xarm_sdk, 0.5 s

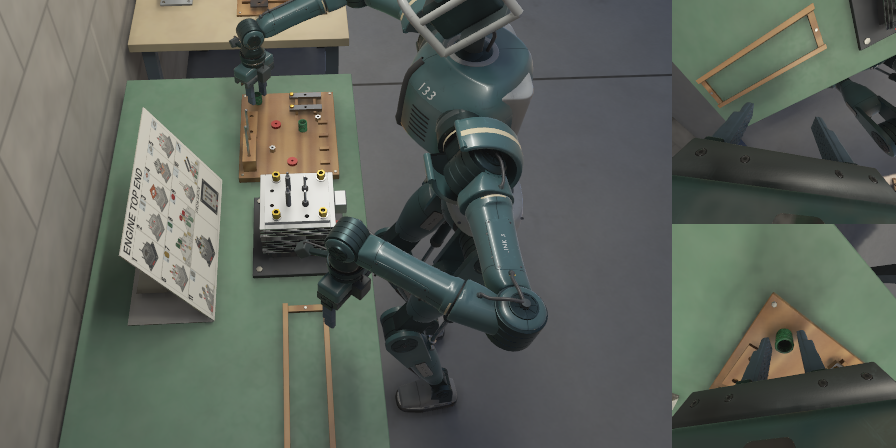R 489 -411 27, -1 -1 -100, -64 -77 1, 36. L 300 395 212, 0 -1 -100, -66 -75 1, 82. Base. Camera 367 1119 1382, -4 -62 -79, -100 6 1
right.set_servo_cartesian([489.4, -410.9, 27.2, 179.5, 0.1, -40.0])
right.set_gripper_position(280)
left.set_servo_cartesian([300.0, 395.5, 211.6, 179.7, -0.3, -41.1])
left.set_gripper_position(633)
base.move(0.0, 0.0, 0.0)

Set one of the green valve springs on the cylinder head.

right.set_gripper_position(222)
left.set_servo_cartesian([300.2, 395.4, 211.4, 179.7, -0.4, -41.1])
